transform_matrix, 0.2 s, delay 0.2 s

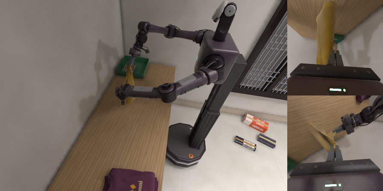R 632 50 507, 32 38 -87, 20 87 45, 3. L 675 136 319, 22 -84 -50, 97 23 5, 3. Base. Camera 338 999 1145, 14 -70 -70, -98 -21 2
right matrix: -0.927 0.200 0.318 0.632 0.317 0.869 0.379 0.050 -0.200 0.452 -0.869 0.507; gripper: 0.003
left matrix: -0.069 0.972 0.223 0.675 0.497 0.227 -0.838 0.136 -0.865 0.053 -0.499 0.319; gripper: 0.003
base: 0.000 0.000 0.000

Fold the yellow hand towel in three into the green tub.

right matrix: -0.946 0.004 0.323 0.629 0.117 0.936 0.331 0.022 -0.301 0.352 -0.887 0.509; gripper: 0.000
left matrix: -0.074 0.963 0.258 0.663 0.568 0.253 -0.783 0.134 -0.819 0.089 -0.566 0.335; gripper: 0.000
